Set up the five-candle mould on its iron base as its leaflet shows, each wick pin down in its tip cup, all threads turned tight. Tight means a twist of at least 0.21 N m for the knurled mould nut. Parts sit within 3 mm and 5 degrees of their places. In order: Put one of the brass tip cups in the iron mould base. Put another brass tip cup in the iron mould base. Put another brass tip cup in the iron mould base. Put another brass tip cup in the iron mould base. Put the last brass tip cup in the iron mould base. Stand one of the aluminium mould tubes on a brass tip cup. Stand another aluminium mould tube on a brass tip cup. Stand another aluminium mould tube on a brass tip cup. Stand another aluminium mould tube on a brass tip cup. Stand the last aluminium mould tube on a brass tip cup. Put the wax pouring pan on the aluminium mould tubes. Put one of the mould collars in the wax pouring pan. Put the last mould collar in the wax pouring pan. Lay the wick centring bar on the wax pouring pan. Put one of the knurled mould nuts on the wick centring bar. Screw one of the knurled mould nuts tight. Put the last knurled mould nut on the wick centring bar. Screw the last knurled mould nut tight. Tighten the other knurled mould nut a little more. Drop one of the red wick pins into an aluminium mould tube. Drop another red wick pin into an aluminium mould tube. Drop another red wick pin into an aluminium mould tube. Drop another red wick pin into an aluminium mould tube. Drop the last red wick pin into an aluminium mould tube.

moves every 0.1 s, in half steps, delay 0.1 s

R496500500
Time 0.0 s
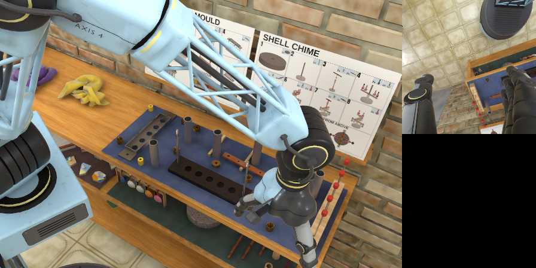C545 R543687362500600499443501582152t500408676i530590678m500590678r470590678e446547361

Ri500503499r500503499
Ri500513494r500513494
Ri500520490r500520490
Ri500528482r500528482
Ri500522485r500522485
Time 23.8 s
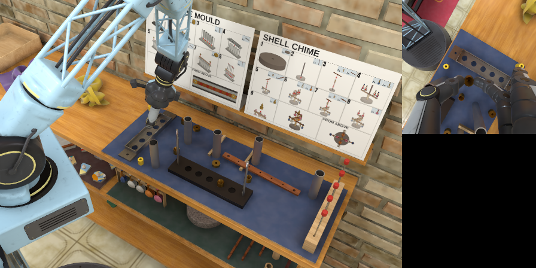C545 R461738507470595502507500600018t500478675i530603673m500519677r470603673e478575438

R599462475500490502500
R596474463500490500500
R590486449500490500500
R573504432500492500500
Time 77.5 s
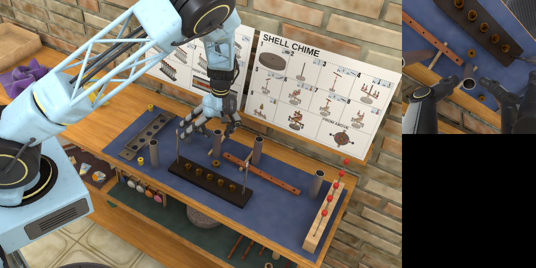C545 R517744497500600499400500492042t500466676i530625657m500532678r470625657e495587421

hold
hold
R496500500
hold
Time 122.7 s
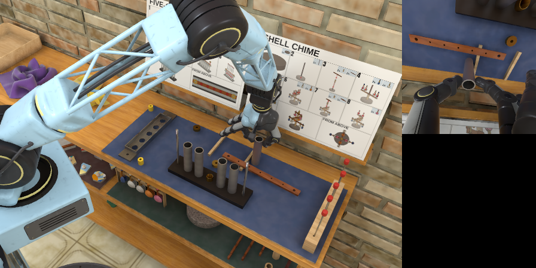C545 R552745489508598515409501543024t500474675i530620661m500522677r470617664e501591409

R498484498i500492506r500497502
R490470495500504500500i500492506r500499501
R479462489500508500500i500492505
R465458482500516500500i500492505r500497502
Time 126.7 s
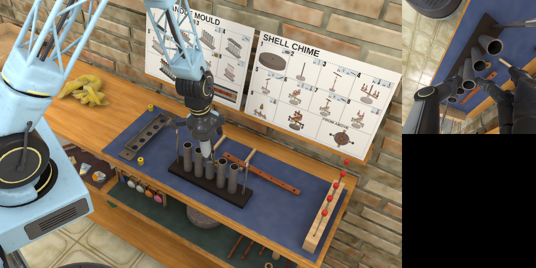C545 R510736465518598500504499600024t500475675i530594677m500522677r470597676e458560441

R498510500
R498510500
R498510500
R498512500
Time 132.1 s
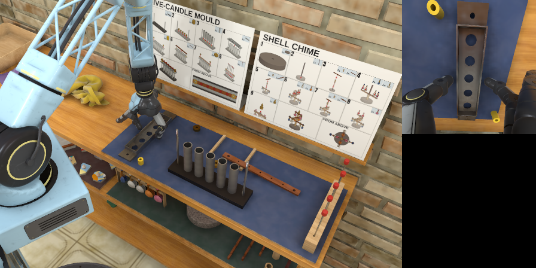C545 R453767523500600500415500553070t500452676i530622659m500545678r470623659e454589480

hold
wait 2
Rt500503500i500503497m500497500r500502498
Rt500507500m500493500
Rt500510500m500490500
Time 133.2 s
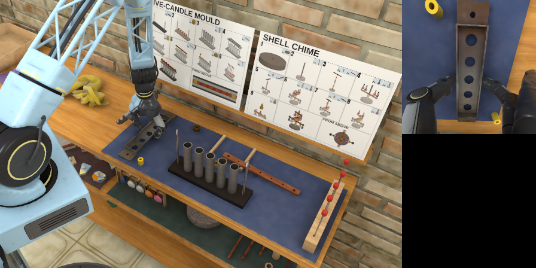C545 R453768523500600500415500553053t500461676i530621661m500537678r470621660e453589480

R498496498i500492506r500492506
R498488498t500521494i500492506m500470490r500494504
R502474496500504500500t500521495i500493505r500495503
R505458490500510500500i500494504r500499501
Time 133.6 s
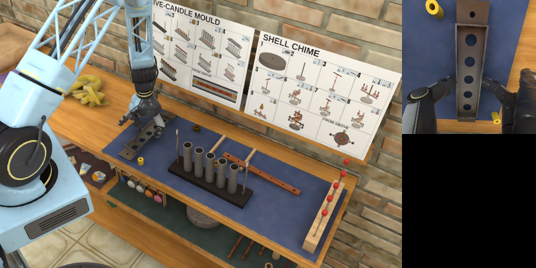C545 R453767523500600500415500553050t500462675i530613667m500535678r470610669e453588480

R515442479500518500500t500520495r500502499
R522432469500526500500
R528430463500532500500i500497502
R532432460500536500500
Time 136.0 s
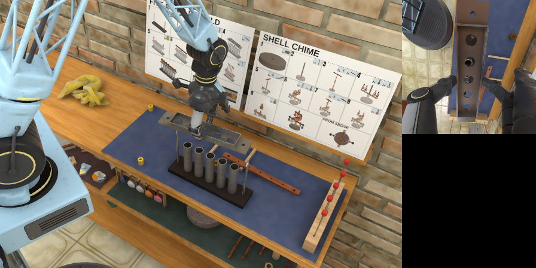C545 R507713468500600500546500589049t500462675i530605672m500535678r470608670e452550422

R511522487500508500500
R504512496
R498504498
R496500498500500498500
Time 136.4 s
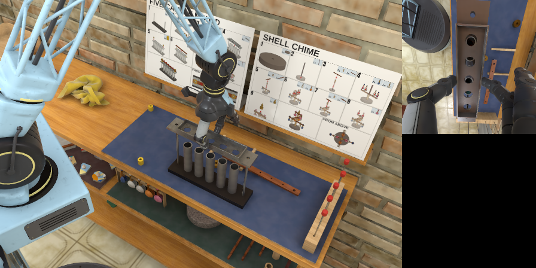C545 R511718465499600500553500585049t500462675i530605672m500535678r470608670e457552422

hold
hold
hold
hold
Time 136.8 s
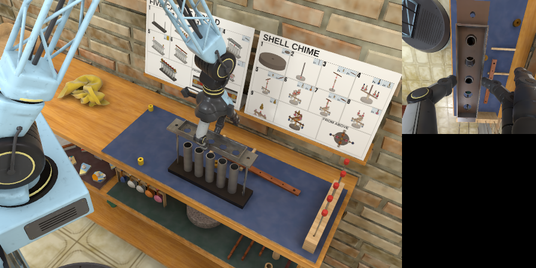C545 R511718465500600500553500585049t500462675i530605672m500535678r470608670e457552422

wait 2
R498500500
R498502500
R498504502500500498500
R498504502
R498506500
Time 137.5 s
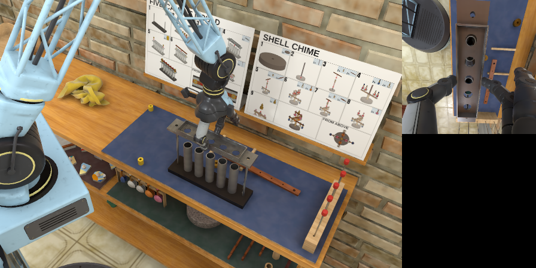C545 R511719465500600500553500585049t500462675i530605672m500535678r470608670e457552423

R498506498
R498508498
R498506500
R498506500
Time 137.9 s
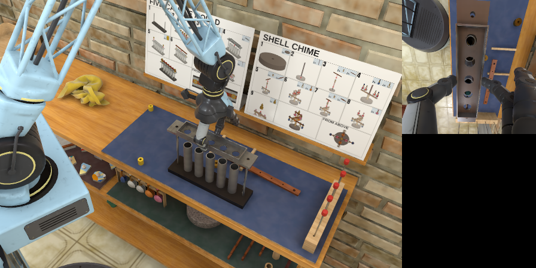C545 R511720465501600500553500585049t500462675i530605672m500535678r470608670e458553424

R498506500
R498508498
R498510498
R498512498
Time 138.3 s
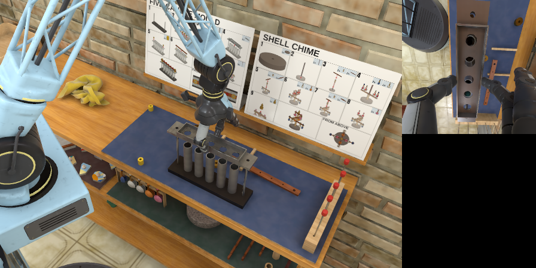C545 R511722465501600500553500585049t500462675i530605672m500535678r470608670e459554424

R498512498
R498510500
R498510500
R498510500
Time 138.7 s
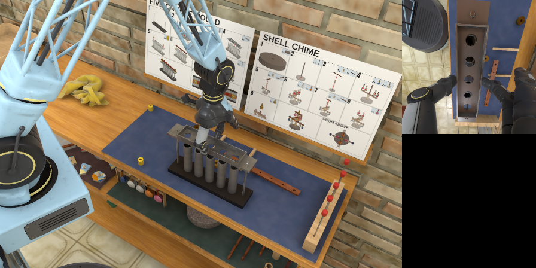C545 R511724465501600500553500585049t500462675i530605672m500535678r470608670e461555425

R498512498
R498510498
R498512498
R498518498
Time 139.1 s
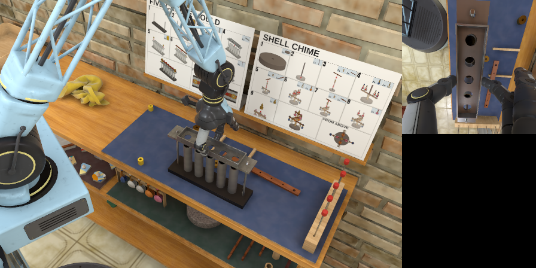C545 R511726465501600500553500585049t500462675i530605672m500535678r470608670e462556426

R498500500
hold
R498494500
hold
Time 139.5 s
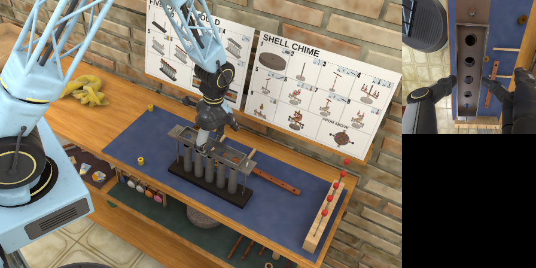C545 R511727465501600500553500585049t500462676i530605672m500535678r470608670e462556426

hold
hold
R496490498
R496484498
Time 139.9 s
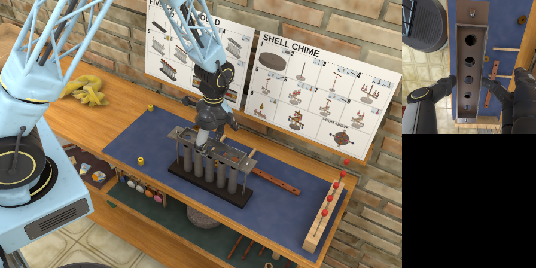C545 R511726465501600500553500585049t500462676i530605672m500535678r470608670e462556426

R498476498
R498474498
R498472500
R496472500
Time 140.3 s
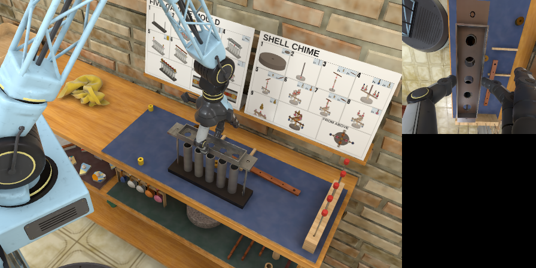C545 R511722465501600500553499585049t500462676i530605672m500535678r470608670e459554424

R498476498
R498482498
R498494500
R498502500
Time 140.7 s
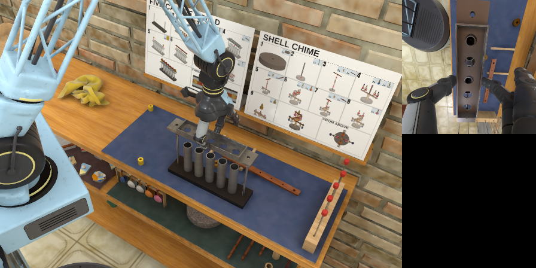C545 R511718465501600500553499585049t500462676i530605672m500535678r470608670e456552422

hold
hold
hold
hold
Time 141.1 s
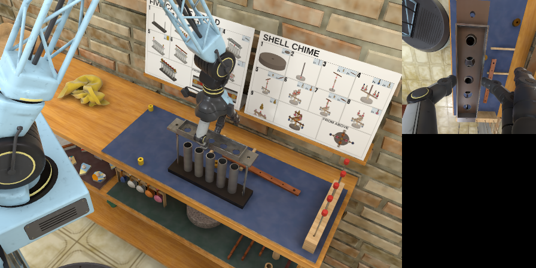C545 R511718465501600500553500585049t500462676i530605672m500535678r470608670e456552423

hold
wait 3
R498500500502500498500
R498504500
R496506498502500498500
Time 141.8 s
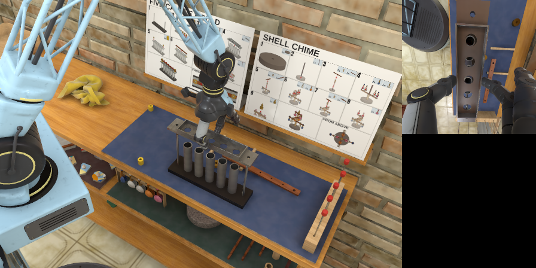C545 R511718465501600501553499585049t500462676i530605672m500535678r470608670e456552423

R496506498502500498500
R496506498
R498506500
R498508500
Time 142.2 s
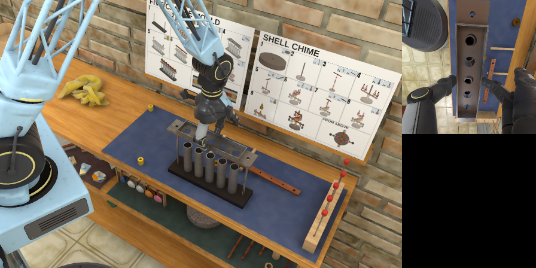C545 R511720465502600502553497585049t500462676i530605672m500535678r470608670e457552423

R498506500
R498506498
R498506498
R498508498
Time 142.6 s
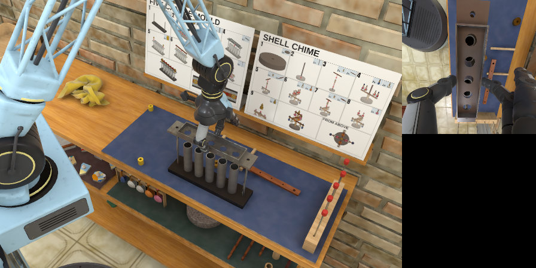C545 R511721465502600502553497585049t500462676i530605672m500535678r470608670e458553423

R498510498
R498510498
R498510500
R496510500
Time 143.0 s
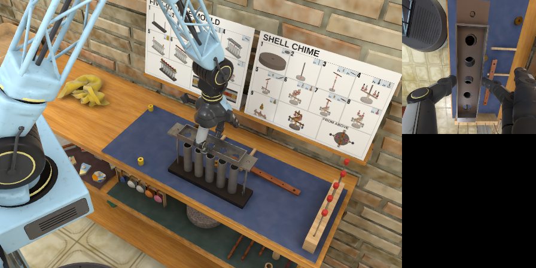C545 R511723465502600502553497585049t500462676i530605672m500535678r470608670e459554424

R498510500
R498512498
R498510498
R496510498
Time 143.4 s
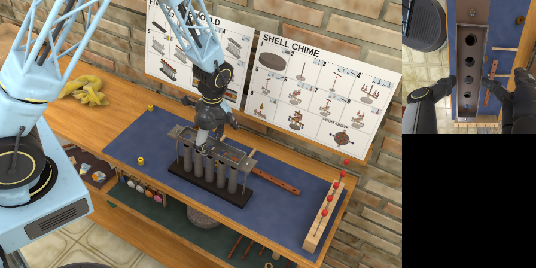C545 R511726465502600502553497585049t500462676i530605672m500535678r470608670e461556425

R498510500
R498510500
R498510500
R498510498
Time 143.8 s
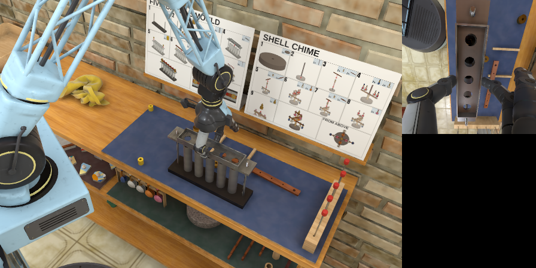C545 R511728465502600502553497585049t500462676i530605672m500535678r470608670e462557426

R498512498
R498512500
R496510500
R496510500
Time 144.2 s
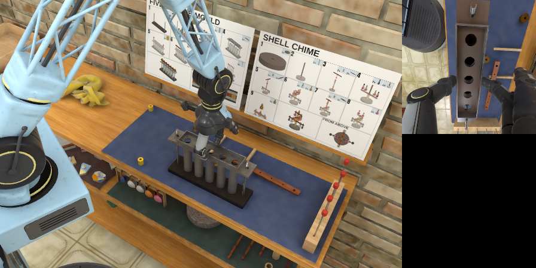C545 R511731465502600502553497585049t500462676i530605672m500535678r470608670e464558428

R498510500
R498510500
R498510500
R498510500
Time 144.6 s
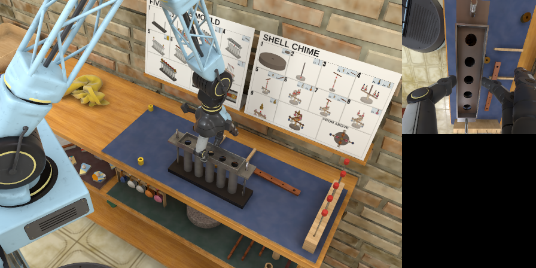C545 R511733465502600502553497585049t500462676i530605672m500535678r470608670e465560429

R498510498
R498506498
hold
hold
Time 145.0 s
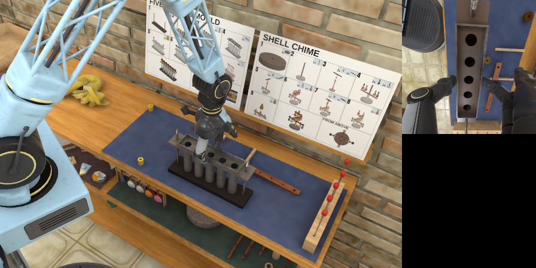C545 R511735465502600502553497585050t500462676i530605672m500535678r470608670e467561430

R498504500t500510498m500484497
Rt500500501m500499500
Rt500499500m500501500
R496502500
R496494498t500500499m500501500
R496482500t500499500
R486464507t500495500i500501499m500505500r500501499
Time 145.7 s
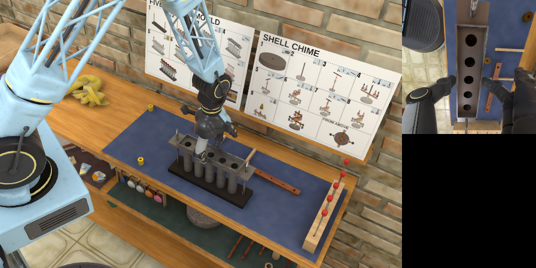C545 R511734465502600502553497585054t500460676i530605672m500538678r470608670e466561429

R471452516t500493500i500510493m500506500r500508494
R447448531500498500500t500495500i500511492m500505500r500512491
R428454542i500512491r500513490
R412472549i500511491r500509492
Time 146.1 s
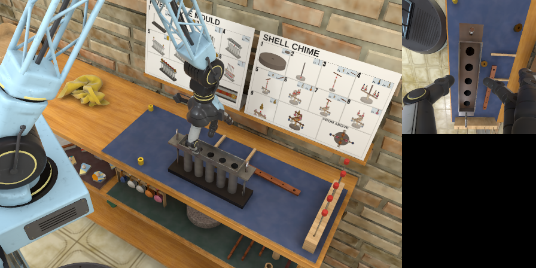C545 R503724470502600502552497585064t500455676i530613666m500543678r470616664e458555428

R404492551i500509492r500506495
R398514549
R398530545500498502500i500504497r500505496
R400546537
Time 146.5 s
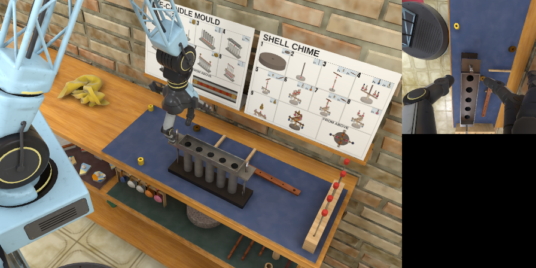C545 R484724480503600502552497585065t500455676i530623658m500543678r470622659e446551434

R405558529500500502500
R411570523
R415580514498502502500
R422588508
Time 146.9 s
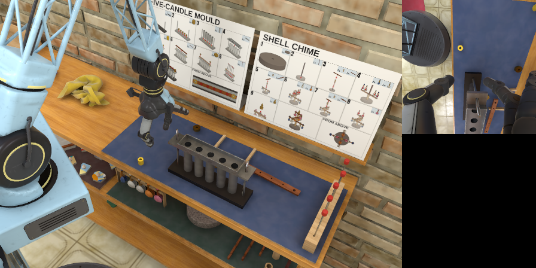C545 R465736485501600502552498585065t500455676i530625657m500543678r470625657e442555448

R428592506500502500500
R440586503500502500500
R452576502500502502500
R470554502
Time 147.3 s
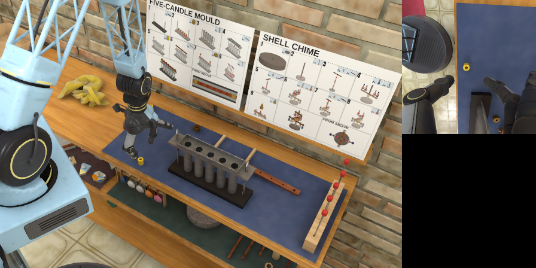C545 R453752486501600500553499584065t500455676i530625657m500543678r470625657e441568468

R486532499
R494512498
R496504498
hold
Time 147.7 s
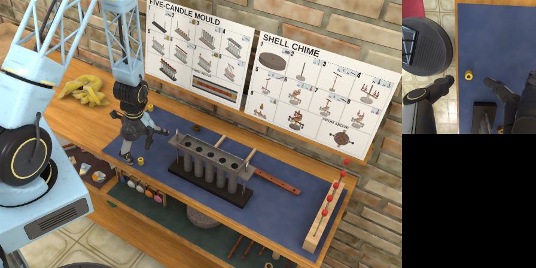C545 R449760486500600501554499584065t500455676i530625657m500543678r470625657e442575474

hold
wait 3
R498508500t500503500m500497500
R500516500500502498500t500507500m500493500
R500528498t500510500m500490500
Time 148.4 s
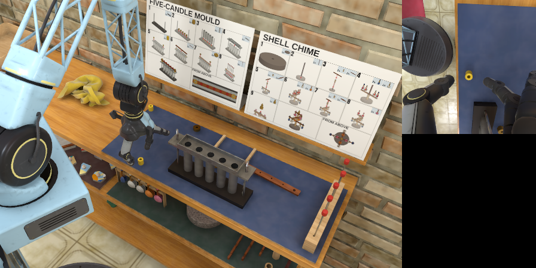C545 R449760486500600501554499584065t500455676i530625657m500543678r470625657e442575474

R500534498t500512500m500488500
R500532498t500512500m500489500
R498522498t500505499i500499501m500493498r500498501
R498510498500500500500t500501500i500500499m500499500r500499500
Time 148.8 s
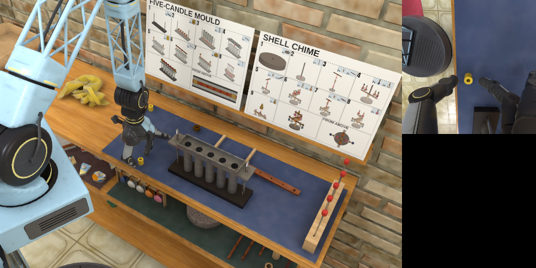C545 R450766486501600500555499584041t500466676i530625657m500531678r470625657e443581479

R498504498t500502500m500498500r500500499
Rt500503500i500500499m500497500r500501499
Rt500511497i500499500m500485495r500498502
Rt500502500i500504496m500499500r500501500
